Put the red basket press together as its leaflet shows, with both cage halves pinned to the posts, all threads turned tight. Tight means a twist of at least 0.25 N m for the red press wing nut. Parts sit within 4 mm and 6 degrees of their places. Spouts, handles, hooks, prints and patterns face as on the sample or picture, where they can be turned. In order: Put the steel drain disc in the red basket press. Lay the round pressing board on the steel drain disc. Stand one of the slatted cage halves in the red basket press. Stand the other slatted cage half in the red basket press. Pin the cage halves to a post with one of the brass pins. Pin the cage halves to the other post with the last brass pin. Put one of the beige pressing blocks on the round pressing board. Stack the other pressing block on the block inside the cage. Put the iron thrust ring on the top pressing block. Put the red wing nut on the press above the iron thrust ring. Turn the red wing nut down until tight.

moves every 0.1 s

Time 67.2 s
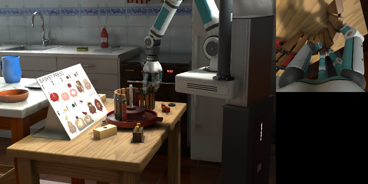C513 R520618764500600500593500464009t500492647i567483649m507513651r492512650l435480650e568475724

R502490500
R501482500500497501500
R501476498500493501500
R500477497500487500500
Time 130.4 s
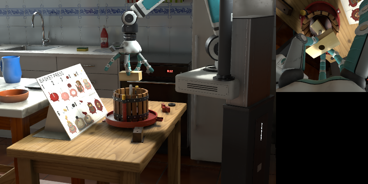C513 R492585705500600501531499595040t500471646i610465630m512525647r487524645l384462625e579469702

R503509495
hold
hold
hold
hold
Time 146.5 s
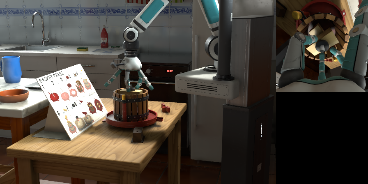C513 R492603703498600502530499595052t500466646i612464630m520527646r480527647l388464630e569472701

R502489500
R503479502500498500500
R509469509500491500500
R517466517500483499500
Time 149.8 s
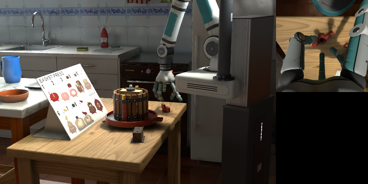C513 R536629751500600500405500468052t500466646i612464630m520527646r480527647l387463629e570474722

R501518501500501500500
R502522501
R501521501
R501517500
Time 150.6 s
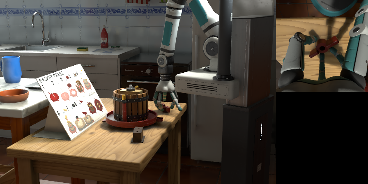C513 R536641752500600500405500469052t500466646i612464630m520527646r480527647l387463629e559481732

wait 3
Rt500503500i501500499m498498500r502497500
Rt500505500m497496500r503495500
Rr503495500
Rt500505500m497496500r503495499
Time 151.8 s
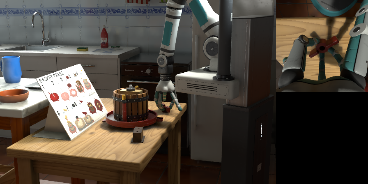C513 R536641752500600500405500469035t500474647i612464630m515520647r485520647l387463629e559481732

Rt500515492i498501502m492489493r508488493l503501503
Rt500523486i494502505m488484488r513482488l506502505
Rt500518490i492502507m491487491r510486491l507502506
Ri492502507m491488492l507502506
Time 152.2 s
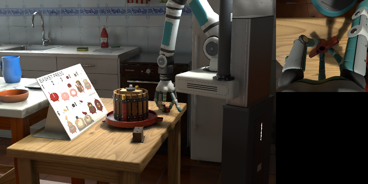C513 R536641752500600500405500469031t500476646i606466635m514519646r486519646l393465634e559481732

Ri495502504m492487493r509487492l506502505
Ri496501503m491487492r509486492
hold
Rt500518490i498501501m491486492l502501501
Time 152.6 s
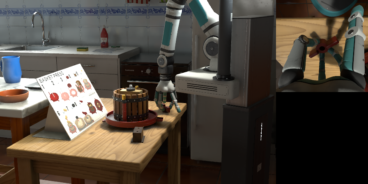C513 R536641752500600500405500469031t500476646i601467639m514519646r486519646l399467639e559481732

Rt500519489m490486491r510485491l502501501
Rm490485491
Rt500520489i497501502l504501502
Ri495502503m490484490r511484490l505502503
Rt500521488r511483490l505502503
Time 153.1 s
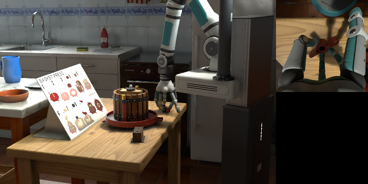C513 R536641752500600500405500469031t500476646i597469641m514519646r487519646l403469641e559481732

R501496500m489484490l505502503
R501492500i497501501m489483489r511483489
R499483498t500522487r511482489
R496474494i497501501
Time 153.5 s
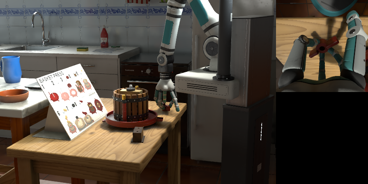C513 R536638751500600500405500469031t500476646i593470644m514519646r487519646l408470644e562479730

R490464487t500524486i496501502m488482488r512481488l501500500
R482456479500501500500
R476452474l501500500
R474450471500501500500i499500500r512481487l502501501
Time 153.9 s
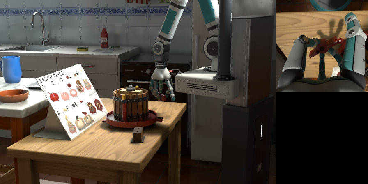C513 R529621743500600501405500470031t500476646i589471645m514519646r486519646l409470644e574471715

R473450470499502500500
R472450470
R470454468499501500500
R467459465
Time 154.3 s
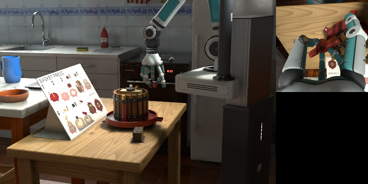C513 R517601730500600501404501472031t500476646i589471645m514519646r487519646l411471645e586468704

R464467461499501500500
R460475458499502501500
R460482458
R463486460499501500500
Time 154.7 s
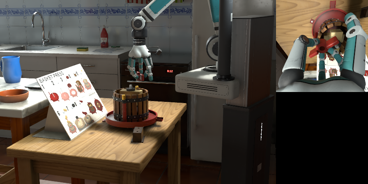C513 R503591715500600501403500474031t500476646i589471645m514519646r487519646l411471645e584468702

R471493468
R482503480
R492507491
R498504498
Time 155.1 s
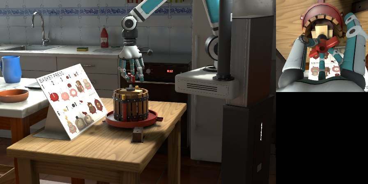C513 R492590703501600500403501475031t500476646i589471645m514519646r487519646l411471645e576470701

hold
Rm489481488r512481488
hold
hold
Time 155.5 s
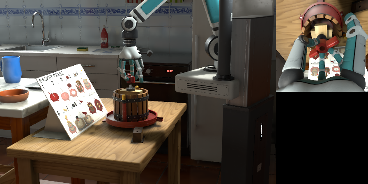C513 R492591703500600500403500475031t500476646i589471645m514519646r487519646l411471645e576470701

R500502501499500502500
R500506502499499503500
R501508502499499503500
R501508501499501502500
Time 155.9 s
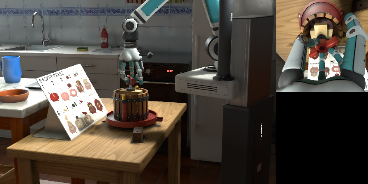C513 R491593703497600499404497474031t500476646i589471645m514519646r487519646l411471645e575470702

R501504501500511501500
R500501500500524500500
R501502500500537500500
R501502500500547501500
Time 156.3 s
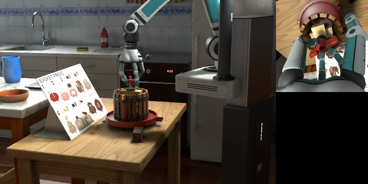C513 R492594703497600499400497497030t500476646i589471645m514518645r488518646l411471645e575470701

R501501500500551501500
R501501500500552501500t500524485r510481488
R501502500500552500500
R501502500500552500500
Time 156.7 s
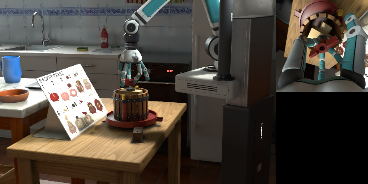C513 R492594703497600502430496572030t500476645i589471645m514519646r487518646l411471645e575470701

R500501500500551501500
R501501500500551501500
R501501500500552501500
R500501500500552500500
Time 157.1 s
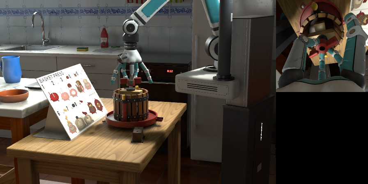C513 R492594703499600503488496599030t500476645i589471645m513519646r487518646l411471645e574470701

R500501500500552500500
R501501500500551500500
R501501500500544500500m491481488r510480488
R501501500500534500500
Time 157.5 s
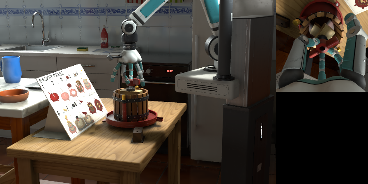C513 R492594703501600503558497581030t500476645i589471645m513519646r487519646l411471645e573471701

R501501500500520500500
hold
hold
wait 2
Rt500491499i512496493m504505499r496505499l491497494
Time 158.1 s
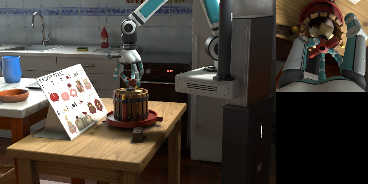C513 R492594703502600503576497565030t500476645i589471645m514519645r487519646l411471645e572471701

Rt500492497i514496492m508511504r493509503l489496493
Rt500492497i514496492m509512505r491512505l488496493
R501500500t500487499i511496492m509512504r491512504l488496492
R501500501t500492503i509497493m509513503r491513503l490496492
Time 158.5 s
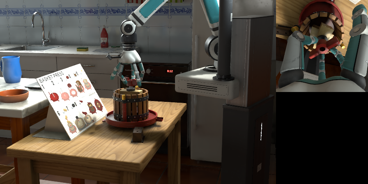C513 R492595703502600503576496565055t500466642i604467636m522530649r479529649l398467638e572471701

Rt500495504i507497493m509513502r491513502l492497493
Ri505498495m509513501r491513501l493498494
Rm510513500r490513500l496499496
Rm510513500r490513500
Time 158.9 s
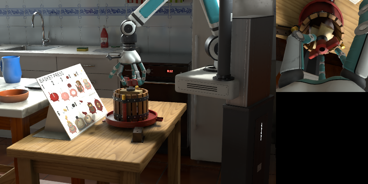C513 R492595703502600503576496565083t500461646i611464630m533545651r468544651l389464630e572471701

Rm510513499r490513499
Rm509513498r490513498
Rm508511497r491512497
R501498501m507510497r492511497
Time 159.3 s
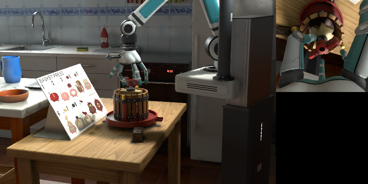C513 R492595703502600503576496565108t500461646i611464630m544560650r457559650l390464630e572471701

R498494508499499501500m506508497r494509497
R495490517497497502500
R496492526497495502500
R501496532499494501500
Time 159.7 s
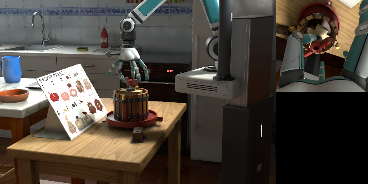C513 R490592707501600500574499567121t500461646i611464630m549567647r451567647l390464630e573470703

R512499531500493500500
R522500525501493500500
R530500514501493500500t500503500
R532500501500493500500t500506499
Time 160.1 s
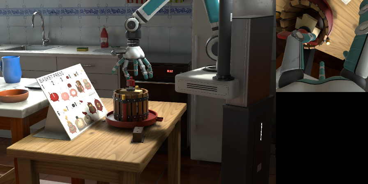C513 R497592719500600500566500575123t500460647i611464630m549568647r451568647l390464630e578469704

R529500488500493500500t500509497
R522500478500493500500t500511495
R510500472500492500500t500507495
R498500469500492500500t500502497
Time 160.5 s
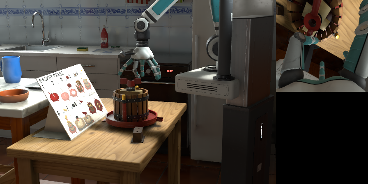C513 R506593713500600500558500581116t500470643i611464630m549568647r451568647l390464630e587468702

R485500473500493499500t500493501
R475500480500493500500t500484505
R467501492500493500500t500477508
R466500504499493500500t500479506
